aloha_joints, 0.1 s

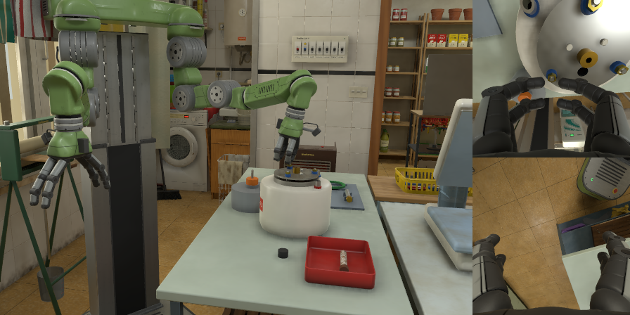R joints 23 0 76 38 61 -150 -73, 511 -379 207, 0 -1 -100, -38 92 -1, 126, tips 19 -86 139, 18 86 140, -18 86 139, -18 -86 139. L joints 14 6 81 18 119 153 -134, 520 287 195, -16 -10 -98, 54 -84 0, 18, tips 18 17 130, 18 -17 131, -18 -17 131, -18 17 131. Torso joints 757. Base. Camera 1479 -674 503, -76 61 -21, 62 78 1
[0.237, 0.098, 1.407, 0.323, 2.081, 2.677, -2.347, 0.14, 0.018, 0.017, 0.130, 0.018, -0.017, 0.131, -0.018, -0.017, 0.131, -0.018, 0.017, 0.131, 0.397, -0.009, 1.333, 0.663, 1.073, -2.619, -1.282, 1.00, 0.019, -0.086, 0.139, 0.018, 0.086, 0.140, -0.018, 0.086, 0.139, -0.018, -0.086, 0.139, 0.757, 0.000, 0.000, 0.000]

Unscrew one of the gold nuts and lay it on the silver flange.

[0.238, 0.094, 1.378, 0.349, 2.098, 2.657, -2.332, 0.16, 0.018, 0.018, 0.130, 0.018, -0.018, 0.131, -0.018, -0.018, 0.131, -0.018, 0.018, 0.130, 0.397, -0.009, 1.333, 0.663, 1.073, -2.619, -1.282, 1.00, 0.019, -0.086, 0.139, 0.018, 0.086, 0.139, -0.018, 0.086, 0.139, -0.018, -0.086, 0.139, 0.757, 0.000, 0.000, 0.000]
